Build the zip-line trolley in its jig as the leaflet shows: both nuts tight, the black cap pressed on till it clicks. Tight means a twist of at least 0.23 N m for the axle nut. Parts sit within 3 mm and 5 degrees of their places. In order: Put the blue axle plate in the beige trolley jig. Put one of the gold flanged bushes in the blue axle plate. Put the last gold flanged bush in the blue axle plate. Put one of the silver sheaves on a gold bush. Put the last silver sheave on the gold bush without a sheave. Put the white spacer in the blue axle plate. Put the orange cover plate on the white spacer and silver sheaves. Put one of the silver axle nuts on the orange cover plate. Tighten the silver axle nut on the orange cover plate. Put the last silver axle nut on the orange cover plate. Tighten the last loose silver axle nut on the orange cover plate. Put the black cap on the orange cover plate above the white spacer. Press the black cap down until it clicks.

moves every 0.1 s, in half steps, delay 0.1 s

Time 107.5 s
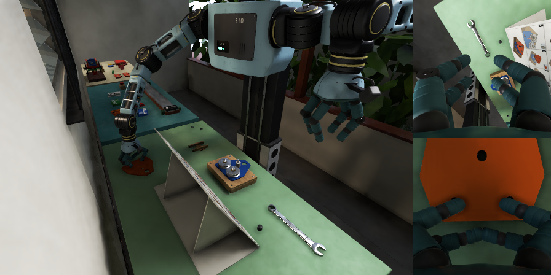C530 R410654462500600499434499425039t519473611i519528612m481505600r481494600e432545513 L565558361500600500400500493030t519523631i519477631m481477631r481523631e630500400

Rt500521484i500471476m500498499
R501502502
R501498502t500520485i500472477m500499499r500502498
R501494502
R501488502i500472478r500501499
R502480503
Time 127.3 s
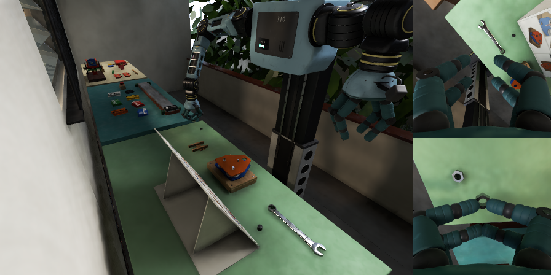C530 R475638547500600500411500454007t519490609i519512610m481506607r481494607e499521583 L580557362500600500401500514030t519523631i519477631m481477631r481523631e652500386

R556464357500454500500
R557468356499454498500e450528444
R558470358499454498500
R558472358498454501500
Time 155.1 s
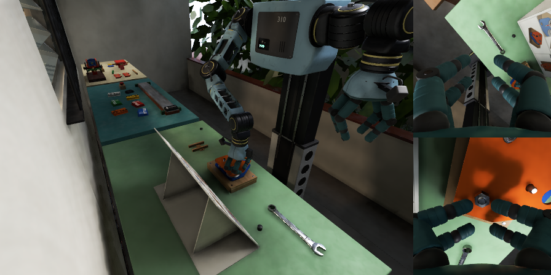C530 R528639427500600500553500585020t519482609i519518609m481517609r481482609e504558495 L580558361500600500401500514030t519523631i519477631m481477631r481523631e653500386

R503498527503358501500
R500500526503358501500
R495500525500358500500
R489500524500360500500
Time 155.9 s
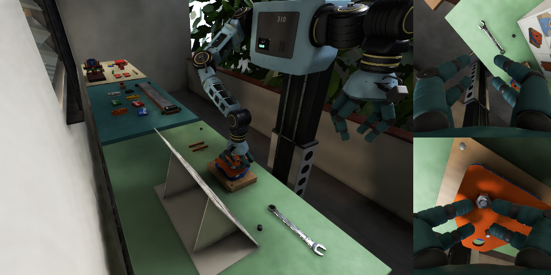C530 R526639434499600500410500545019t519482609i519518609m481517609r481482609e495548494 L580558361500600500401500514030t519523631i519477631m481477631r481523631e653500386

R478500502500358500500
R477500498500358500500
R480500494500358500500
R480498491501366502500
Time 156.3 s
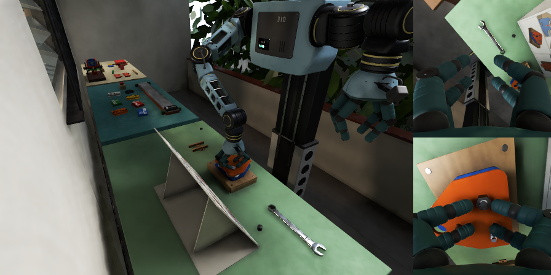C530 R522639434500600500407500463019t519482609i519518609m481517609r481482609e493543492 L580558361500600500401500514030t519523631i519477631m481477631r481523631e653500386

R487498494500406500500
R493498497500450500500
R498500501500482500500
hold
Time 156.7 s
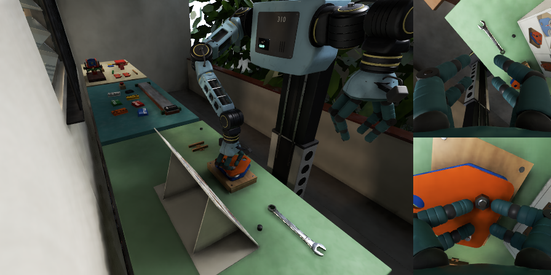C530 R520639433500600500437500422019t519482609i519518609m481517609r481482609e492540490 L580558361500600500401500514030t519523631i519477631m481477631r481523631e653500386

hold
hold
Rt500505500i500495500m500496501r500505500
hold
R501498502t500505500i500495500m500495500r500505500
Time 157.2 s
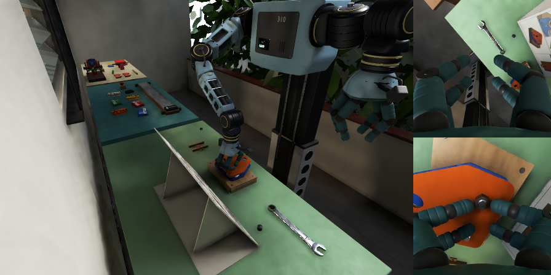C530 R520639433500600500438500422015t519484609i519516609m481516609r481484609e493540490 L580558361500600500401500514030t519523631i519477631m481477631r481523631e653500386

Rt500505500i500495500m500495500r500505500
Rt500501500i500500501m500495500r500505500
Ri500501500m500495500r500505500
Rm500495500r500505500
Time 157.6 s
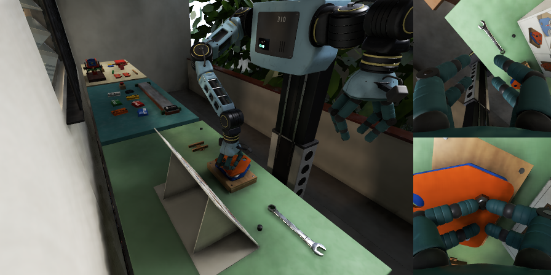C530 R520638433500600500438500422008t519489610i519512609m481511609r481489609e493540490 L580558361500600500401500514030t519523631i519477631m481477631r481523631e653500386

Rm500495500r500505500
Rt500503498i500495497m500496497r500504497
Rt500504497i500493496m500496496r500504496
Rt500505498m500496496r500504496
R500500504500504500500t500505498i500493497
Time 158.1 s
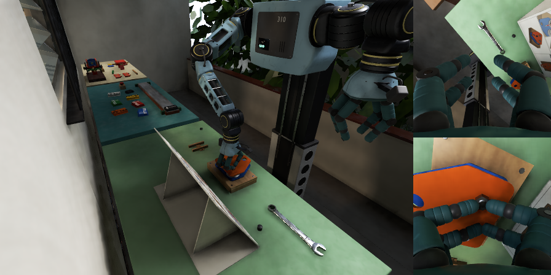C530 R520639433500600500438500422007t519489609i519512608m481506608r481494608e493540490 L580558361500600500401500514030t519523631i519477631m481477631r481523631e653500386

R503500505500522500500t500505497i500493496m500495496r500505496
R505500508500548500500i500492495
R512500511500584500500t500506496i500491494m500494495r500506495
R518500512500614500500
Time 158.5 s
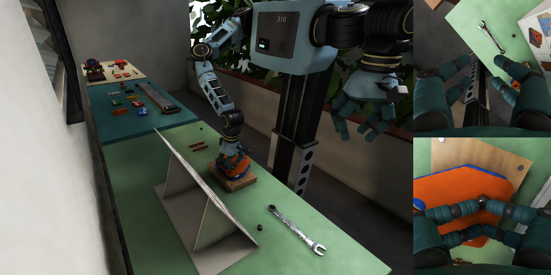C530 R520638433500600500430500429007t519489609i519512609m481506608r481494607e492540490 L580558361500600500401500514030t519523631i519477631m481477631r481523631e653500386

R521502510500634500500i500490493m500493495r500507495
R524502508500640500500e511534517
R525502503500644500500t500507495i500489492m500492494r500508494
R525502498500644500500
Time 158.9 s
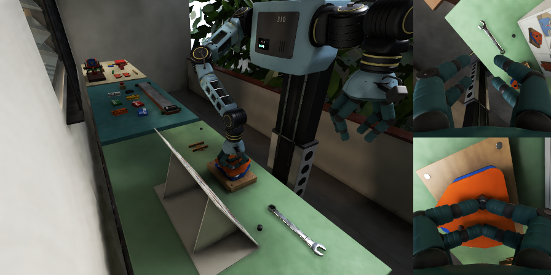C530 R523638434500600500400500493007t519489609i519512609m481506607r481495607e493544493 L580558361500600500401500514030t519523631i519477631m481477631r481523631e653500386

R525502494500644500500t500508494i500488491m500491493r500509493
R522502490500644500500
R519502485499644498500i500486490m500490492
R515500483499644498500t500509493r500510492
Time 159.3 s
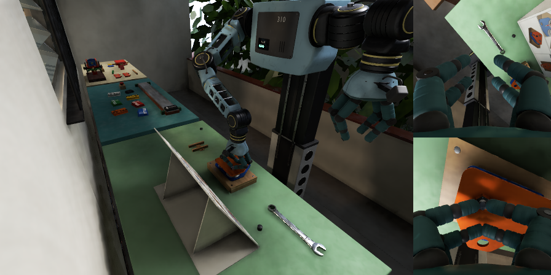C530 R526639433499600501429499570007t519489609i519512609m481505607r481495607e496550494 L580558361500600500401500514030t519523631i519477631m481477631r481523631e653500386

R510500479499644498500i500485489m500489491
R508500478500644500500t500510493i500485488r500511491
R502502477500644500500
R498502478498642501500t500510492i500484487m500488490r500512490
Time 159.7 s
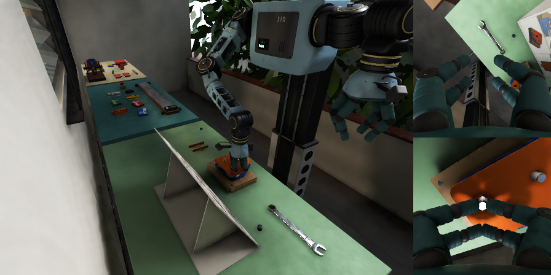C530 R528639430500600501505499600007t519489609i519512609m481505607r481495607e501555495 L580558361500600500401500514030t519523631i519477631m481477631r481523631e653500386

R493500481498642501500
R489500483497638499500t500511491i500483486m500487489r500513489
R491500487499608498500
R495500492499574498500t500512491i500482485m500486488r500514488
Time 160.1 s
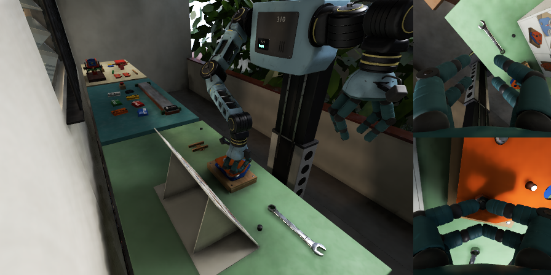C530 R526639426500600501578499563007t519489609i519512609m481505607r481495607e505558495 L580557361500600500401500514030t519523631i519477631m481477631r481523631e653500386

R498500494498548501500
R500500496498538501500t500512490i500481484m500486487r500514487
R500500496498534501500t500513489i500481482m500485486r500515486
R500500496500532500500
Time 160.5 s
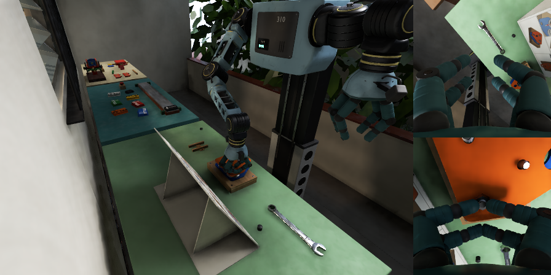C530 R525639426500600500595500530007t519489609i519512609m481505607r481495607e507560496 L580557361500600500401500514030t519523631i519477631m481477631r481523631e653500386

R500500496500522500500
R502500496i500480481m500484485r500516485
Rt500514488i500479480m500484484r500516484
hold
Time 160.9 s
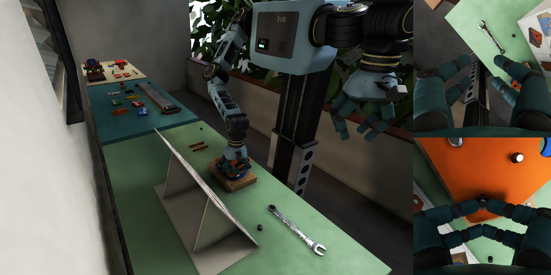C530 R524639426500600501599500516007t519489609i519512609m481505607r481495607e507560496 L580557361500600500401500514030t519523631i519477631m481477631r481523631e653500386

Rt500515487i500478479m500483483r500517483
hold
Ri500478478m500482482r500517482
hold
R502500496497506499500t500516485i500477476m500482480r500518480
R501500497497518499500
R499500498500528500500i500477475m500481479r500519480
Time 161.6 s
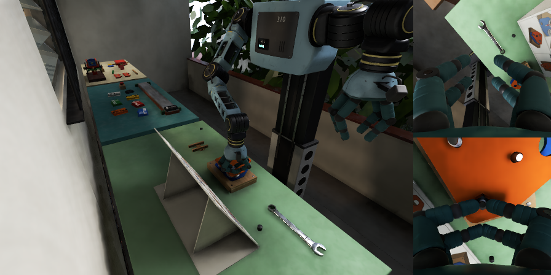C530 R524639426500600500599500514007t519489609i519512609m481505607r481496607e507560496 L580557361500600500401500514030t519523631i519477631m481477631r481523631e652500386

R499500498500534500500
R498500497500534500500
R497500499500534500500
R497500499498536501500
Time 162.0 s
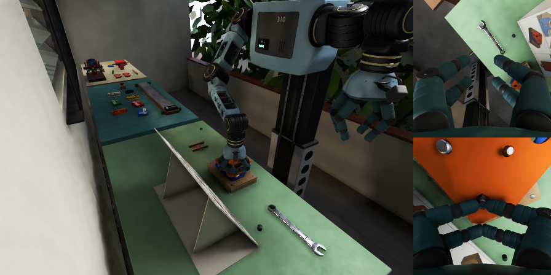C530 R523639426500600501600500495007t519489609i519512609m481505607r481496607e508561497 L580558361500600500401500514030t519523631i519477631m481477631r481523631e652500386

R497500499498536501500
R497500499500536500500
R497500499499536498500
R497500499499536498500
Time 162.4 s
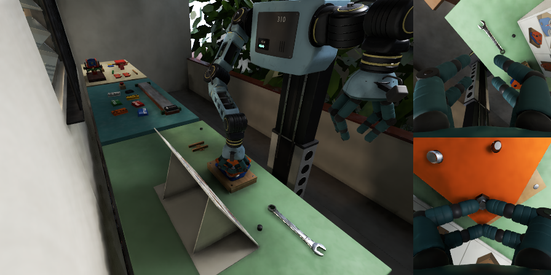C530 R522639426500600501597500475007t519489609i519512609m481505607r481496607e508562498 L580558361500600500401500514030t519523631i519477631m481477631r481523631e652500386

R496500500498536501500
R497500499498532501500
hold
hold
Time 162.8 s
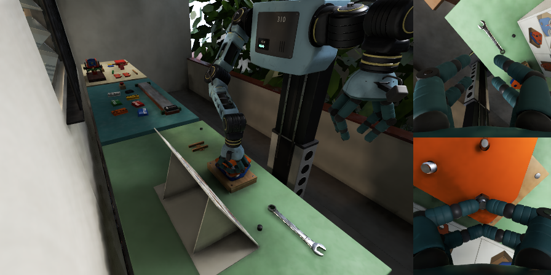C530 R521639426500600500591500458007t519489609i519512609m481505607r481496607e509563498 L580558361500600500401500514030t519523631i519477631m481477631r481523631e652500386

hold
hold
R501500502500500500500
hold
hold
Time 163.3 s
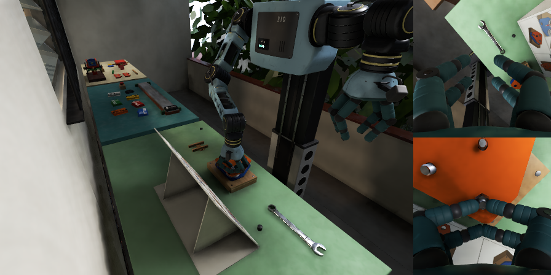C530 R521639426500600500590500456007t519489609i519512609m481505607r481496607e509563499 L580558361500600500401500514030t519523631i519477631m481477631r481523631e652500386

hold
R499498503500500500500
hold
hold
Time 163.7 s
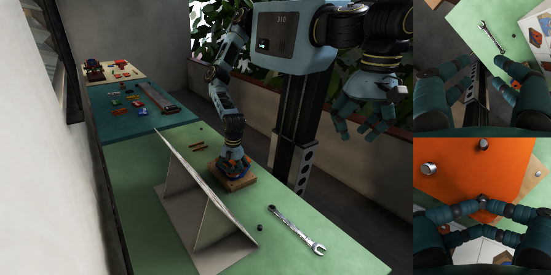C530 R521639426500600500590500457007t519489609i519512609m481505607r481496607e509563499 L580558361500600500401500514030t519523631i519477631m481477631r481523631e653500386

hold
Rt500516486i500477476m500482481r500518481
R503500501500502500500t500508494i500487490m500490492r500510492
R502500499500504500500t500499500i500501500m500501500r500499500
R503500498t500497500i500503500m500502500r500498500
R503500498499504498500t500495500i500505500m500504499r500496499
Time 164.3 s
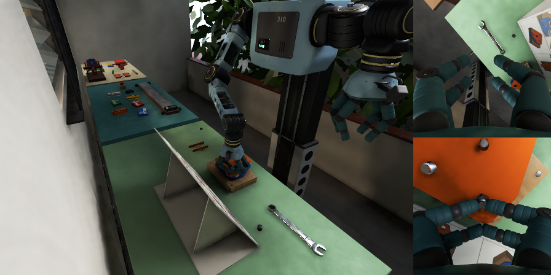C530 R521639426500600500590500457007t519489609i519512609m481506607r481495607e509563499 L580557361500600500401500514030t519523631i519477631m481477631r481523631e653500386

Rt500492500i500506500m500509500r500491500
Rt500493500i500504500m500509501r500491501
Rt500498500r500492501
Rm500504501r500495501
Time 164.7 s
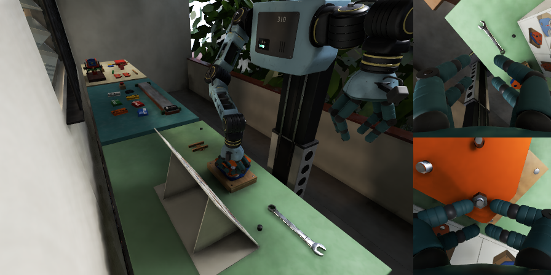C530 R521639425501600500589499455020t519481609i519517609m481513608r481487608e509563498 L580558361500600500401500514030t519523631i519477631m481477631r481523631e653500386

hold
Rm500502501r500499501
R499490503
R499474503
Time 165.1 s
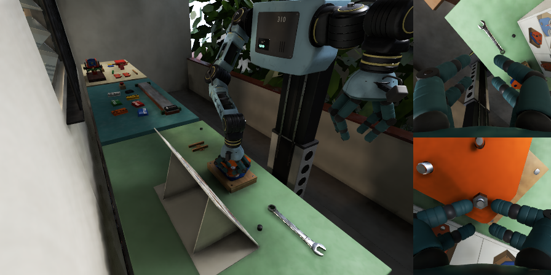C530 R521639426501600500589499455020t519482609i519518609m481517609r481483608e509563499 L580558361500600500401500514030t519523631i519477631m481477631r481523631e653500386

R499452510498492501500
R497432521498480501500
R490426547501462502500
R480432577501442502500
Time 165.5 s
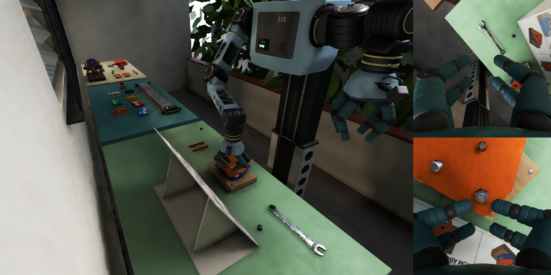C530 R521632426501600499591499459020t519482609i519518609m481518609r481483609e506562501 L580558361500600500401500514030t519523631i519477631m481477631r481523631e653500386

R473450606503426501500
R467470623502418499500
R466484631502416499500
R466492636503414501500
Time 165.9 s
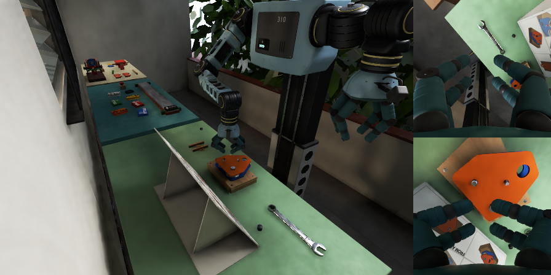C530 R517623441500600499600500496020t519482609i519518609m481518609r481483609e495559515 L580558361500600500401500514030t519523631i519477631m481477631r481523631e653500386

R466496636503414501500
R468498635504414500500
R467502633504414500500
R465504634503414501500
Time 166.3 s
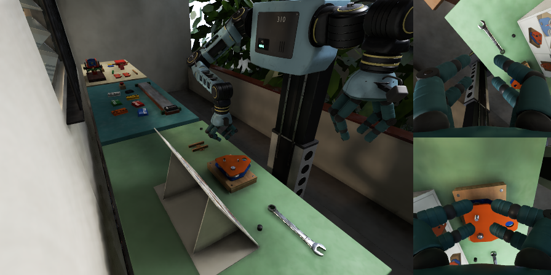C530 R512622463500600499590501544020t519482609i519518609m481518609r481483609e486552535 L580558361500600500401500514030t519523631i519477631m481477631r481523631e653500386

R465508634502414499500
R465512634502414499500
R467518633502416499500
R467522630502416499500
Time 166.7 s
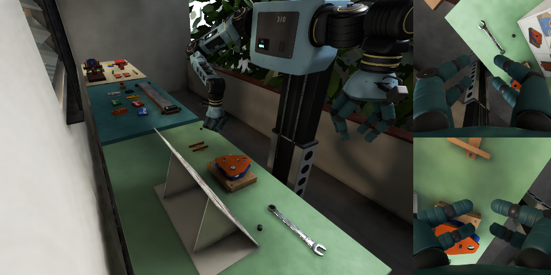C530 R506623486500600500557500582020t519482609i519518609m481518609r481483609e485542555 L580558361500600500401500514030t519523631i519477631m481477631r481523631e653500386

R469526629501416502500
R469528629501414502500
R469530629501414502500
R468532628500414500500
